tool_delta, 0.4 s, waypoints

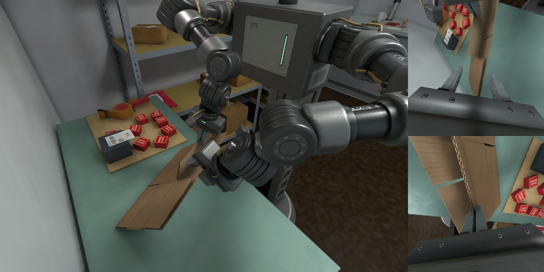R -18 491 596, -21 97 12, -86 -24 45, 3. L -16 416 384, -44 72 54, 64 67 -37, 60. Base. Camera 695, -1 62 78, 100 2 0

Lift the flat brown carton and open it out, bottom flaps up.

R506501496500491542497 L508500555507504521500 B500500500
